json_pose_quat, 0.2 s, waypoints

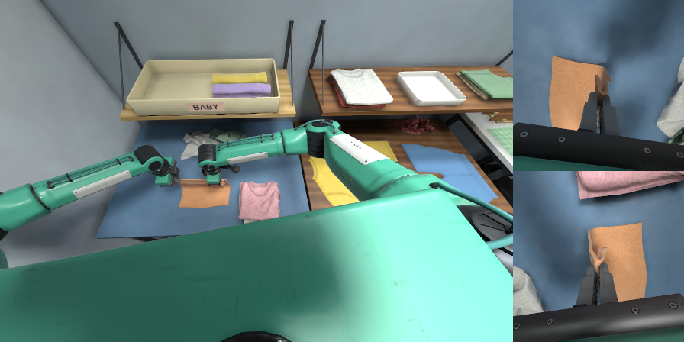R 498 93 120, 10 3 -99, -98 15 -9, 5. L 527 272 120, 10 -6 -99, 98 -15 10, 5. Base. Camera 122 -10 806, 49 -9 -87, -18 -98 0
{"right": {"position": [0.498, 0.093, 0.120], "rotation": [0.046, -0.650, 0.758, -0.021], "gripper": 0.005}, "left": {"position": [0.527, 0.272, 0.120], "rotation": [0.056, 0.758, 0.649, 0.016], "gripper": 0.005}, "base": [0.000, 0.000, 0.000]}

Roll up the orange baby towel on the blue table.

{"right": {"position": [0.554, 0.084, 0.072], "rotation": [0.066, -0.650, 0.756, -0.044], "gripper": 0.004}, "left": {"position": [0.581, 0.264, 0.073], "rotation": [0.079, 0.757, 0.648, 0.032], "gripper": 0.004}, "base": [0.000, 0.000, 0.001]}
